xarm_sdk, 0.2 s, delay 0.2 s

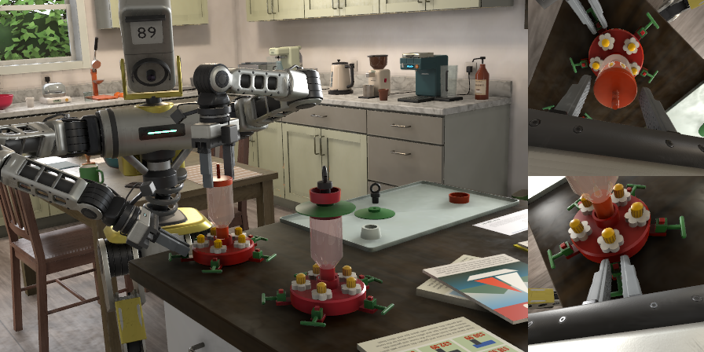R 426 -43 32, 19 80 -57, 97 -23 0, 15. L 443 42 180, 1 0 -100, -61 79 0, 68. Base. Camera 1742 -346 486, -91 34 -22, 36 93 -5
right.set_servo_cartesian([425.8, -42.7, 32.3, 179.8, -55.2, 77.2])
right.set_gripper_position(114)
left.set_servo_cartesian([442.7, 42.4, 179.6, -179.7, 0.3, -142.1])
left.set_gripper_position(528)
base.move(0.0, 0.0, 0.0)

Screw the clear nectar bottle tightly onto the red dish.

right.set_servo_cartesian([425.9, -42.8, 32.3, 179.8, -55.2, 77.1])
right.set_gripper_position(2)
left.set_servo_cartesian([442.5, 42.3, 180.2, -179.5, 0.1, -90.7])
